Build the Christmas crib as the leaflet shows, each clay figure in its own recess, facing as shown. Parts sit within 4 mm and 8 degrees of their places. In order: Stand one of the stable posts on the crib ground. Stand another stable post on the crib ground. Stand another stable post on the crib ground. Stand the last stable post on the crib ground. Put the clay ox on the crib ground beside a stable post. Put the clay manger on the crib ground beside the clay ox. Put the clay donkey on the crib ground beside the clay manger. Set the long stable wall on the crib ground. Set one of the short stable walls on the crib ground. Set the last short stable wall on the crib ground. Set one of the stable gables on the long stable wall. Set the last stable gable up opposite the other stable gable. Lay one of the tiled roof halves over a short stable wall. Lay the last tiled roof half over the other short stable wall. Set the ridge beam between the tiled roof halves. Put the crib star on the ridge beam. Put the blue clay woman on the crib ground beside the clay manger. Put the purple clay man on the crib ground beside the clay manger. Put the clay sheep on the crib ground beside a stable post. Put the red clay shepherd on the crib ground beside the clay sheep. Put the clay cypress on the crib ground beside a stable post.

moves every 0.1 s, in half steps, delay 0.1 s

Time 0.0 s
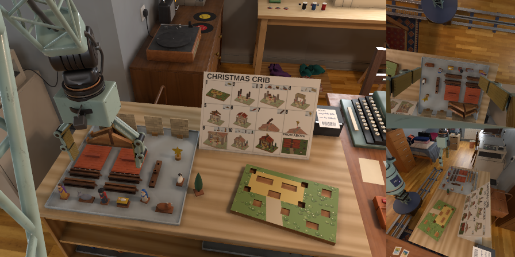C543 R435662392500600500401500516176e452499305

hold
R500504500
R500514500e500514500
R500530500e500530500
R500544500e500544500
R500552500e500548503
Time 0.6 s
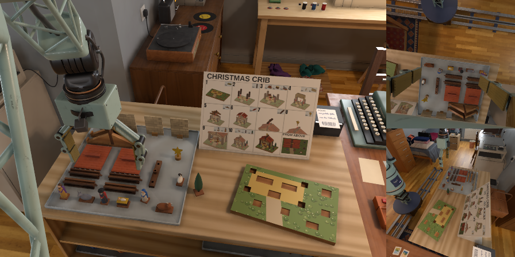C543 R435665392500600500401500516176e452501305

R500554500e499548506
R500546500e500544503
R500540500e500542500
R500538500e500540497
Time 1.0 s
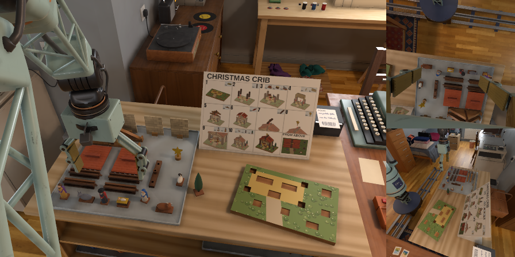C543 R435676392500600500401500516176e451511306

R500544500e500542500
R500544500e500542500
R500542500e500542500
R500540500e500542497
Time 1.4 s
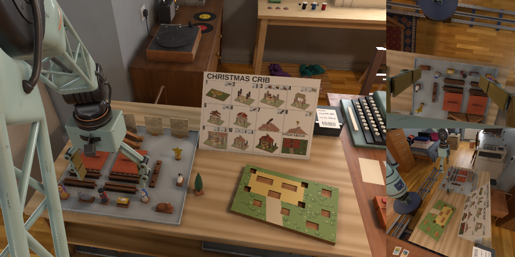C543 R435684392500600500401500516176e451520306

R500540500e500544497
R500538500e501542494
R500526500e501534494
R500512500
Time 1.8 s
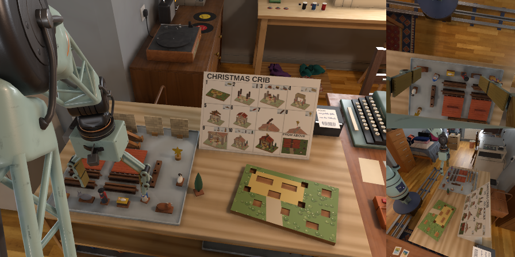C543 R435693392500600500401500516176e452530305

hold
hold
R500502500
hold
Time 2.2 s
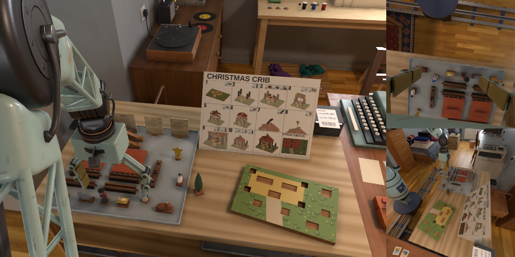C543 R435694392500600500401500516176e452531305

R500498500500500500460
R501490502501504502460
R503482505501508504460
R510482510500518510460
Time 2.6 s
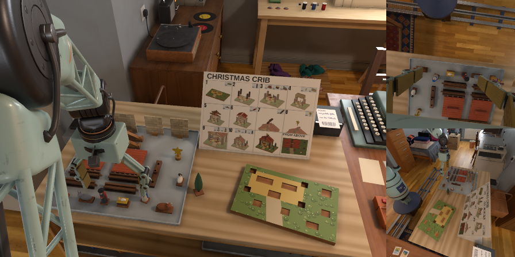C543 R435692392499600501402499519156e452530304

R512490516500528514460
R513496518500534517460
R513500518501536519460
R513502518499536520460
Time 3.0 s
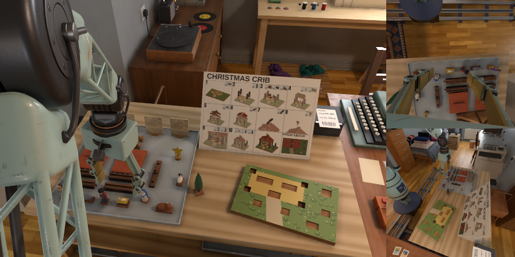C543 R437691396488599502409488540098e458530305

R512502516497534520460
R510504517497534520460
R508506519495536521464
R510506517495536521500
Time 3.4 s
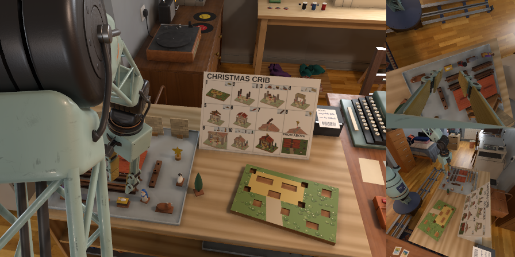C543 R439691399477597503422480559048e463531307

R511506519492534520500
R512506516492534520500
R510510517492534520500
R512510514491532521500
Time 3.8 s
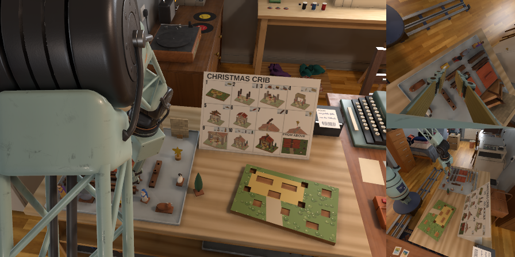C543 R442693403463593506446474580033e471534311

R512510514489532523500
R514510512489532523500
R513510511488532521500
R514512510486532522500
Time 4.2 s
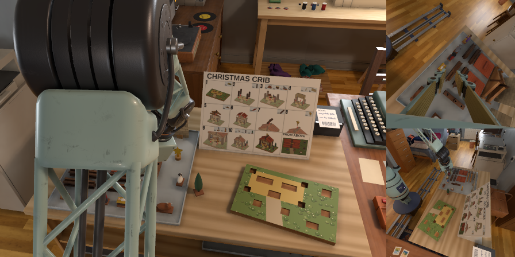C543 R444694405453588507466474591033e477537315

R515512511483530522500
R514512510483530522500
R513514511483530522500
R511514509482528523500
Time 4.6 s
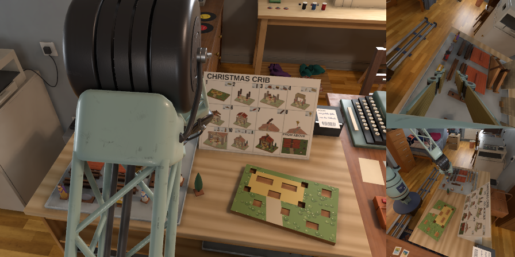C543 R447697407442581509491483598033e484541319

R510516510482528523500
R504522509482526523500
R496524508484522519500
R487528506489514513500
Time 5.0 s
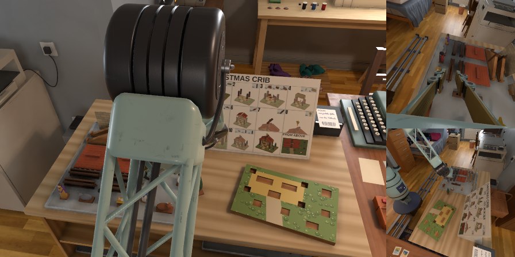C543 R448701409433573511512496599033e490547325

R481524504
R485514503
R494506502
hold
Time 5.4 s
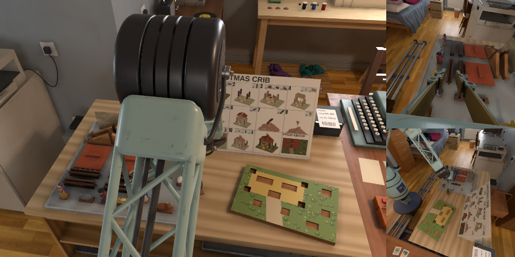C543 R445705410430571511516500599033e491552329

hold
R488514501
R475526503
R459542504
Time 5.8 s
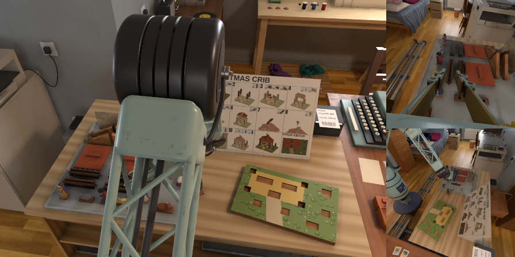C543 R444706410430571511516500599033e491552330

R455544505
R462540505
R476526505
R488512501
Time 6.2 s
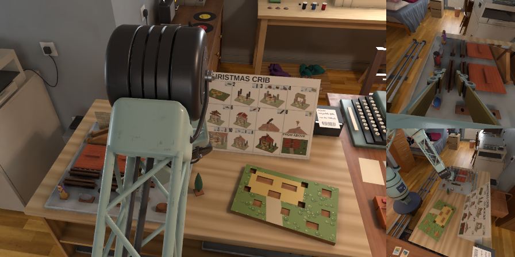C543 R435715411430571511515500599033e486558335

R493508500
hold
R498504501
hold
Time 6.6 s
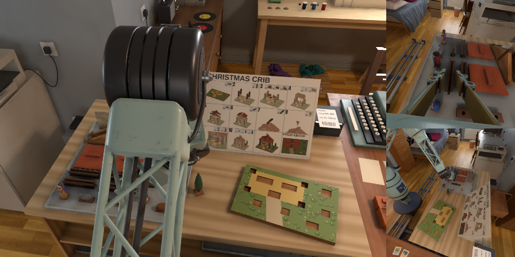C543 R435715411430571512516499599033e485558336

R498504501498500501467
hold
hold
R501502502
hold
